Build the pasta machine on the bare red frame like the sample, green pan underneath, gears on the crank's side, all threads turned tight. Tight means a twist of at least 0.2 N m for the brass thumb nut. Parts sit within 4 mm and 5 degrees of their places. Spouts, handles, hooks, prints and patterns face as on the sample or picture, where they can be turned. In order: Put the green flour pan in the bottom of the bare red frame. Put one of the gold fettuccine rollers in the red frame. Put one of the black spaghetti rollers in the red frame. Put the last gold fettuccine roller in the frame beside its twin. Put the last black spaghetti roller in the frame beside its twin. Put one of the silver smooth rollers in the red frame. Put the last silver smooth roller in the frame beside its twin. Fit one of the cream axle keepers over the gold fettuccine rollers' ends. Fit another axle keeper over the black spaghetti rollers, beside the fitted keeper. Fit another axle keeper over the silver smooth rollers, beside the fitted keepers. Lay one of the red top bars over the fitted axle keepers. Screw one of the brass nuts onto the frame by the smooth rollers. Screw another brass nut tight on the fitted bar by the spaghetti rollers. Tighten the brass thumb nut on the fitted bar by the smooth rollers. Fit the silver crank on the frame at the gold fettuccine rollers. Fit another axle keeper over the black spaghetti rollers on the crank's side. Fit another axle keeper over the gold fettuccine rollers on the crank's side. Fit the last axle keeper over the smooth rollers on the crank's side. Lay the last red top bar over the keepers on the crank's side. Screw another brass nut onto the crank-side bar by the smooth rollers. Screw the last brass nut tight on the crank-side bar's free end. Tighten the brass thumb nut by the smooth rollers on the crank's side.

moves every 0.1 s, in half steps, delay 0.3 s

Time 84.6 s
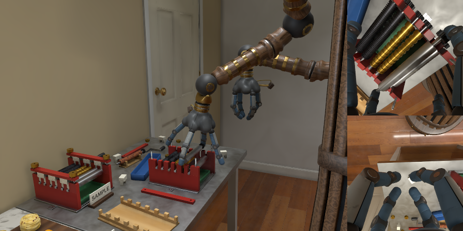C513 R580578584501600500403501474031t500475678i526500679m500526678r474500679e669524533 L514601531482598510546499589194t500607680i616500677m500393680r376500674e616479536

L501514498499500502500
L501530498496500502500
L501538498
L501536498
L500528497
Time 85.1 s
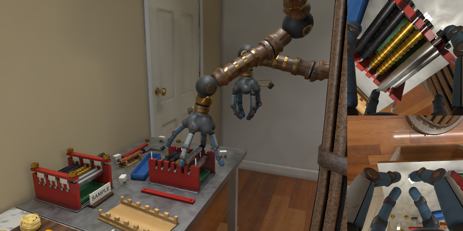C513 R580578584500600500403501474031t500475678i526500679m500526678r474500679e669524533 L515605531481598509546501589194t500607680i616500677m500393680r376500674e615480536

L500518497e495514491
L501508498t500475505m502540506
hold
hold
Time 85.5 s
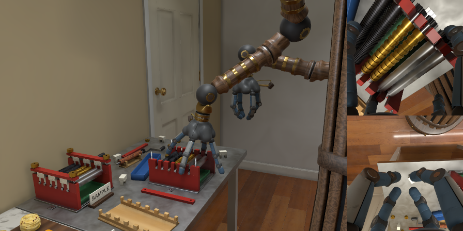C513 R580578584501600500403501474031t500475678i526500679m500526678r474500679e669524533 L514612531481598508546502589194t500607679i616500677m500393680r376500674e613483534

hold
Lt500488503m500520505r497500498
Lt500501500m499500500r499500500
Lm500500501
hold
L500494497m500503501r499500500
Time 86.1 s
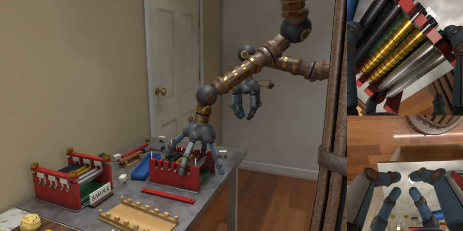C513 R580578584501600500403501474031t500475678i526500679m500526678r474500679e669524533 L515612531481598509546501589195t500607679i616500677m501392679r377500675e613484534

L500484497i502500499
L500472497t500498500i504500498r498500499
L501460498
L501462498
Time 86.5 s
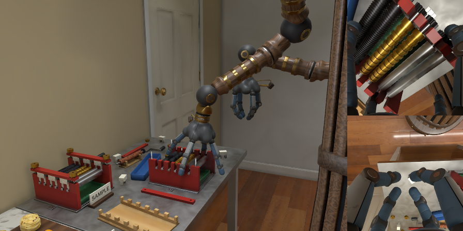C513 R580578584501600500403501474031t500475678i526500679m500526678r474500679e669524533 L515611531481598508546501589195t500609679i616500677m501390679r375500674e613483534

L500470497t500501500i511500494m500499500r492500494
L498482499t500502500i517500490r488500491
Lt500502500i518500488m499498499r490500493
Li515500489r484500487
